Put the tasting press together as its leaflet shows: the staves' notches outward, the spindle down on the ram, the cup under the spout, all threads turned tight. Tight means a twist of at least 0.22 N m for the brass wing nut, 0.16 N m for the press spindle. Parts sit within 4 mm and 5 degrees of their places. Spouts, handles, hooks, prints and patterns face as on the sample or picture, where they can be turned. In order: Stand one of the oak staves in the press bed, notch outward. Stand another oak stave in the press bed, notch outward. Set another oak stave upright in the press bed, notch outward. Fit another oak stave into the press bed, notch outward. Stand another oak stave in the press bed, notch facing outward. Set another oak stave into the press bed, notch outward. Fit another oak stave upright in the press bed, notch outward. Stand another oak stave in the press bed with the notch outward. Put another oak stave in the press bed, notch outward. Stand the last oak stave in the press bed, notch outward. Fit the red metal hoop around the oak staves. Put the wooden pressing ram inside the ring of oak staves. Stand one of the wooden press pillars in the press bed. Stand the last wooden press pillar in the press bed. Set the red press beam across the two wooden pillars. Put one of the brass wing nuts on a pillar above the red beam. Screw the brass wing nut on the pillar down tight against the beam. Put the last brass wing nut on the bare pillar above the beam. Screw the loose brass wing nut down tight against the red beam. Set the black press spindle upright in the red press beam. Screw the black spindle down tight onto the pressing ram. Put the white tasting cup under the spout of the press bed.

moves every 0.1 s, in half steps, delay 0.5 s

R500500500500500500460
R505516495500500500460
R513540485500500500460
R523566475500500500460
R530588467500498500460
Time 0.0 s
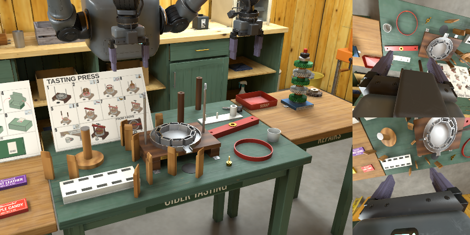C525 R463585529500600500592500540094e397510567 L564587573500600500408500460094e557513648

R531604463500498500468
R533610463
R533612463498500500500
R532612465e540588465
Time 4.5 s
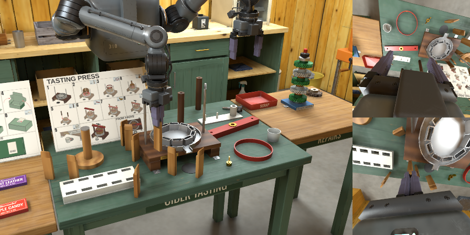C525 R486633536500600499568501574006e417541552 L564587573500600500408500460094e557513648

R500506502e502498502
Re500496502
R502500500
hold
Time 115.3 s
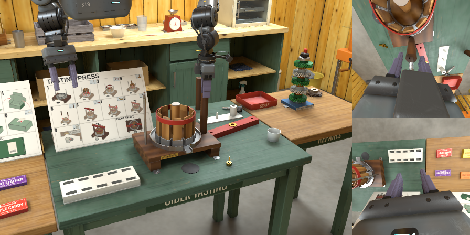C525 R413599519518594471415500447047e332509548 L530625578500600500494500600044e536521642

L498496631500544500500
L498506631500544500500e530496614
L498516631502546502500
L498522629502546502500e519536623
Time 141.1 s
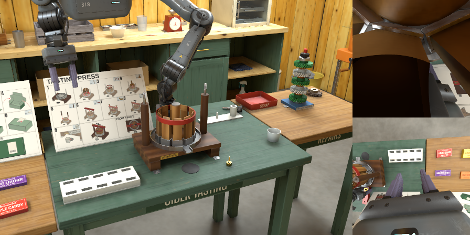C525 R413599519518594471415500447047e332509548 L491682599500600500401500490058e528569648

L495494546485500499500
L497494564481500498500
L494494569479500498500
L491496573479500498500
L491498573481500498500
L491500573481500498500e524492577
L492500569479500498500e519490574
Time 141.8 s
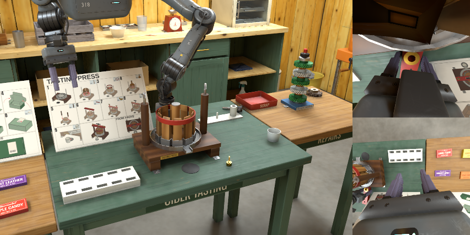C525 R413599519518594471415500447047e332510548 L491681604500600495401500490058e532568653

L494502560481500498500
L495502546485500499500
L497500523492500500500e501504535
L501500504
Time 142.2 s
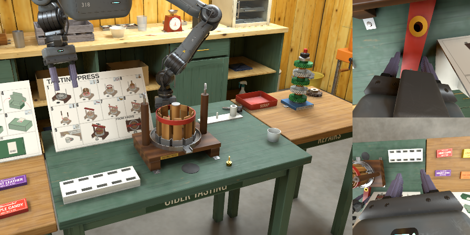C525 R413599519518594471415500447047e332510548 L489680622502598478401500490058e541567675

hold
hold
L500500500
hold
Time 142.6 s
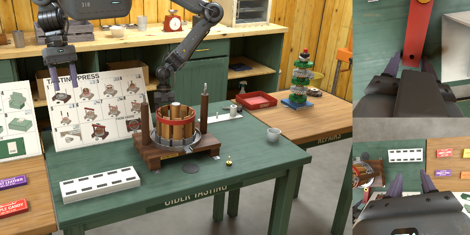C525 R413599519518594471415500447047e332510548 L487680633503594467401500490058e542567685

hold
L500500500500500500460
L500500500500500500460
L500500500500500500460
hold
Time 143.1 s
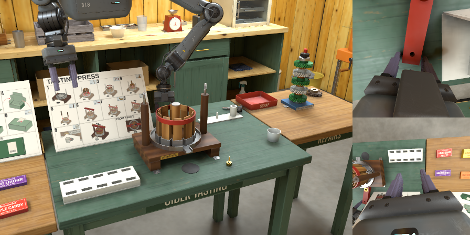C525 R413599519518594471415500447047e332510548 L488680634504594466401500490058e542567687

L500500500500500500460
L500500500500500500490
L500500500500500500490
L500500500500500500490
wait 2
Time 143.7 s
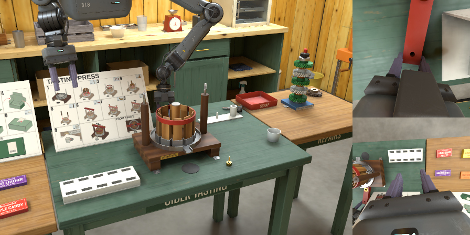C525 R413599519518594471415500447047e332510548 L488680634504594466401500490044e542567687

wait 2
L501500484
L504498469
L505498454
L506496448
L504498450
L504498452
L504496452e494500471
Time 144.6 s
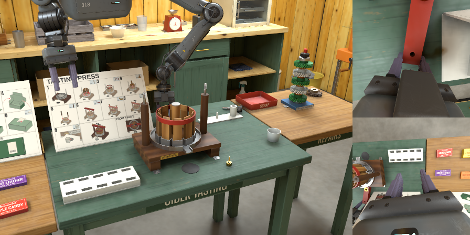C525 R413599519518594471415500447047e332510548 L488680631504594467401500490044e542567686

L506496452e494500469
L506498452e494502473
L505498454e493504475
L505498454e493502475
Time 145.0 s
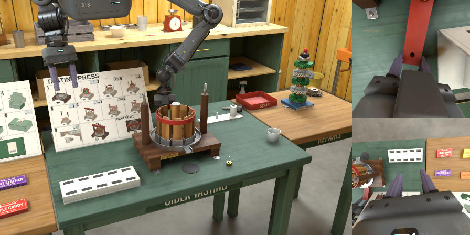C525 R413599519518594471415500447047e332510548 L489680622503594467401500490044e541568681

L504496452e492502473
L505496454e492502473
L505496454e491502475
L505498456e489502478
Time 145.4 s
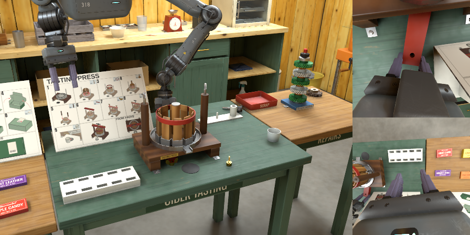C525 R413599519518594471415500447047e332510548 L490680613503594467401500490044e539569675

L504498460e492502479
L501498477e496500489
L500496492e500498498
Le502498502
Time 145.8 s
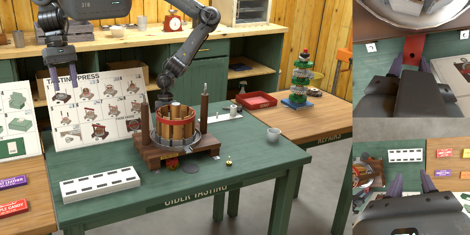C525 R413599519518594471415500447047e332510548 L491680603504594467401500490044e537570668

hold
L501498504
L499498523
L495500546
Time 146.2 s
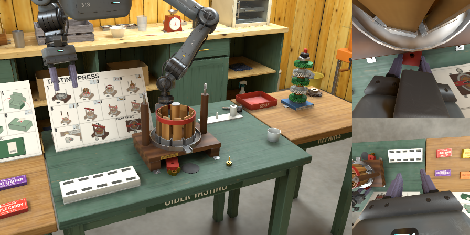C525 R413599519518594471415500447047e332509548 L491680596503594467401500490044e535570663

L492500563
L494498569498500500500e517492543
L494498569e517490543
L494498569e513492544
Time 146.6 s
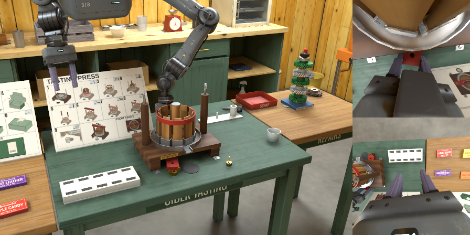C525 R413599519518594471415500447047e332510548 L491680597504594467401500490044e535570664

L492500569e511494545
L492500571e511492545
L495500573e509492543
L493500567e506494540
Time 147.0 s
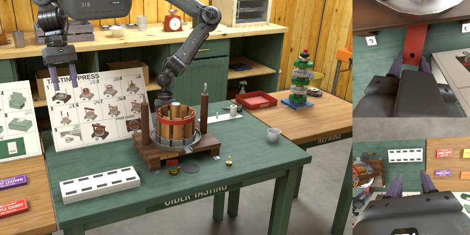C525 R413599519518594471415500447047e332510548 L490680612503594466401500490044e539569674

L493502555
L495502544
L499500527
L500500510
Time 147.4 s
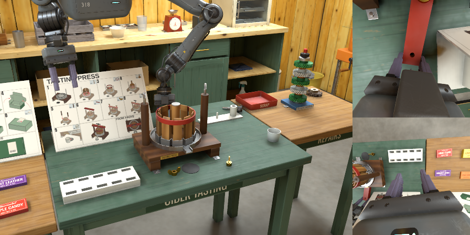C525 R413599519518594471415500447047e332510548 L488680626504594466401500490044e541568681

hold
hold
hold
hold
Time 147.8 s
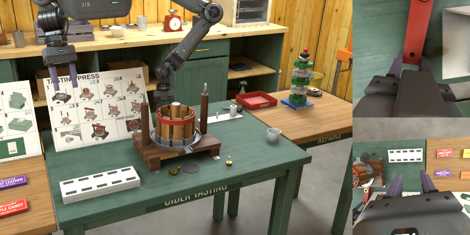C525 R413599519518594471415500447047e332509548 L487680637503594466401500490044e542567689

L500500498
L499500496
hold
hold
hold
L500500498500500500514
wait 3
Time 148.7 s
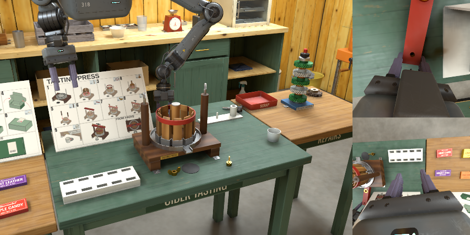C525 R413599519518594471415500447047e332509548 L487680637504594466401500490044e542567689

hold
hold
hold
hold
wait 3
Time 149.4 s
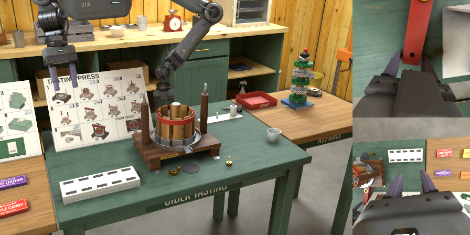C525 R413599519518594471415500447047e332509548 L487680636504594466401500489058e542567689

hold
L500500502
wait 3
L502498479506500501500
L503496454515500501500
L507494433519500502500e492504432
L510496429521500502500e487504419
L512498428521500502500e481506416
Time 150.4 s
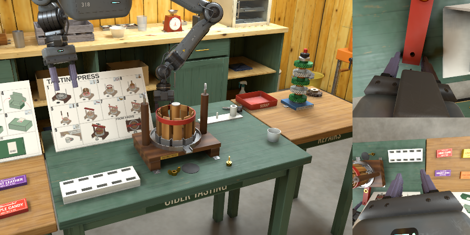C525 R413599519518594471415500447047e332509548 L487680637504594466401500490058e542567689

L509502427521500502500e472508416
L509504427521500502500e466508415
L508506429521500502500e463506418
L506506440516500501500e463506430
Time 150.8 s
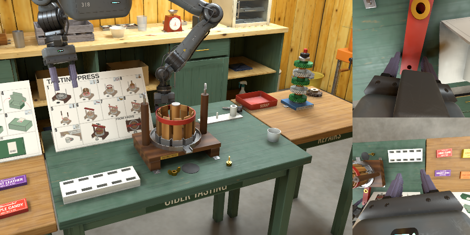C525 R413599519518594471415499447047e332509548 L488680626502597476401500490058e541568681

L503506456515500501500e468504445
L503504477
L502500491
hold
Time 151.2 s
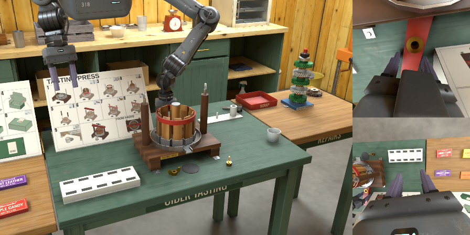C525 R413599519518594471415499447047e332509548 L490680610501600491401500490058e536569663

hold
hold
L498502502
L498502502502500500460
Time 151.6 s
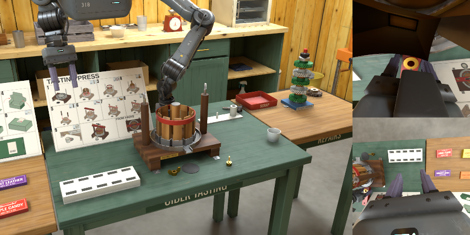C525 R413599519518594471415500447047e332510548 L491681602500600500401500490058e529570651

L498502500502500500460
L500500498500500500460
hold
L500500500500500500460
L500500500500500500490
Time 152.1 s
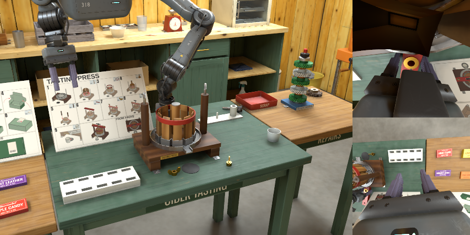C525 R413599519518594471415500447047e332510548 L491681603500600500401500490058e529570651

L500500500500500500490
L500500500500500500490
hold
hold
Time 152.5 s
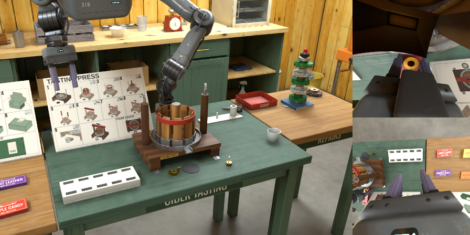C525 R413599519518594471415500447047e332510548 L491682602500600500401500490044e529570651

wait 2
L497496515
L492494530
L488492549
L486494560
L483496567
L482492569e517496535
L483490567e517494533
L487490564e515496536
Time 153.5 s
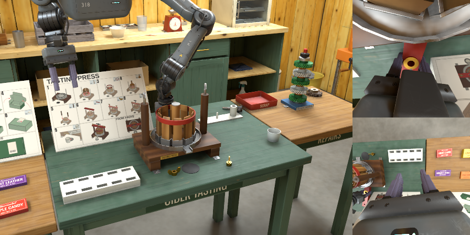C525 R413599519518594471415500447047e332510548 L489681607500600500401500490044e530570653

L488484551e514496530
L490468533e514488520
L497440513e516474509
L500412502500502500500e520460500
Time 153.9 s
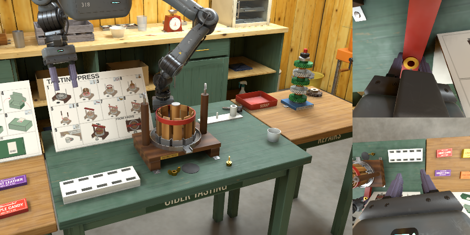C525 R413599519518594471415500447047e332510548 L486680622500600500401500490044e534571661

L504390489500516500500e522448489
L506380480500532500500e520438478
L510380459500542500500e517416456
L517386441500546500500e509386435
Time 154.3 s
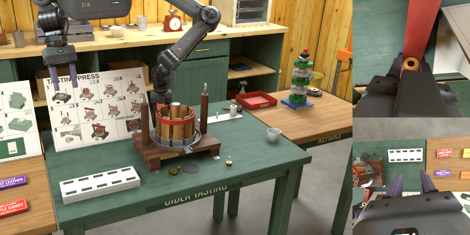C525 R413599519518594471415500447047e332510548 L483675632500600500401500490044e538569668

L521394424500550500500e500370431
L523404414500550500500e491394445
L523412405500548500500e484404450
L526420399500548500500e476412454
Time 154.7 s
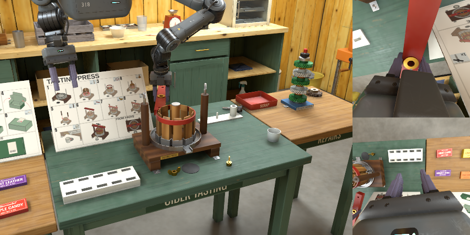C525 R413599519518594471415500447047e332509548 L484651629500600500400500506044e542558666

L529426394500548500500e475432460
L527432394500548500500e464436454
L528436388498548498500e457432452
L530444386498546498500e453448450
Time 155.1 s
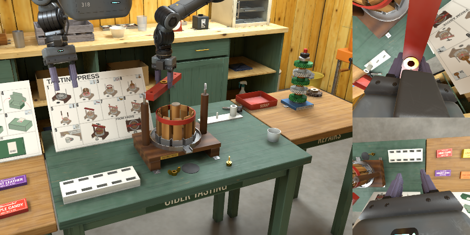C525 R413599519518594471415500447047e332509548 L489628610500600501411499546044e542529651

L527460394498542500500e451468451
L524474407498538500500
L518498437498526498500
L510518467500512498500
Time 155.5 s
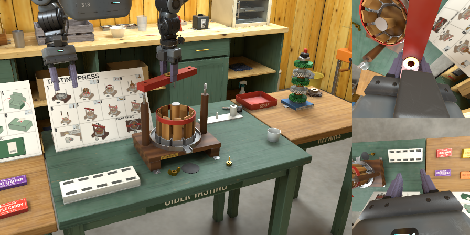C525 R413599519518594471415500447047e332509548 L495613586500600501435500576044e534514640

L504518491500504500500
hold
hold
L500498500
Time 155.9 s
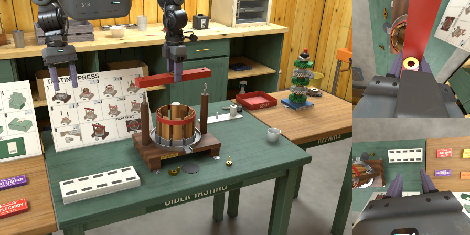C525 R413599519518594471415499447047e332510548 L500608568500600500456500590044e526510632

hold
hold
hold
L502506500500502500500
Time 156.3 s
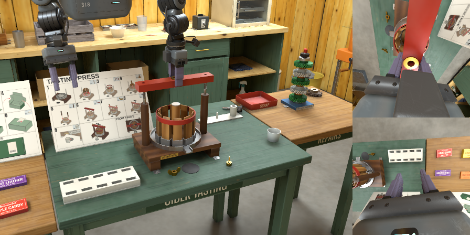C525 R413599519518594471415500447047e332510548 L500611565500600500460500591044e523512629

L502516500
L502518500
L500512500
L500506500
hold
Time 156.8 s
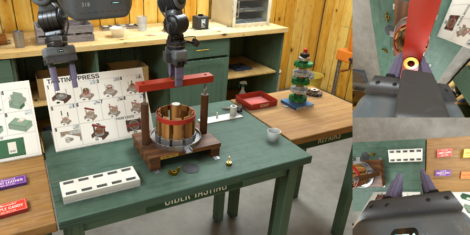C525 R413599519518594471415500447047e332510548 L500612565500600500460500592044e524513629

hold
hold
L500512500
L500530500
